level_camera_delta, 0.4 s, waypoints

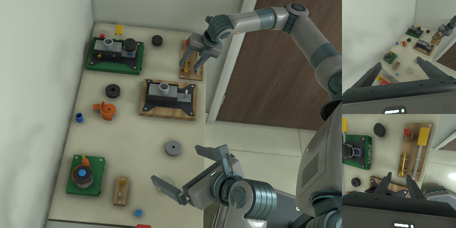R 176 1216 1030, -33 94 8, 94 34 -5, 53. L 92 856 405, -46 68 57, 78 0 63, 128. Base. Camera 2049, 7 84 54, 100 -8 0

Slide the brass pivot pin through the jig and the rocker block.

R498541499500500500481 L500500500 B500500500
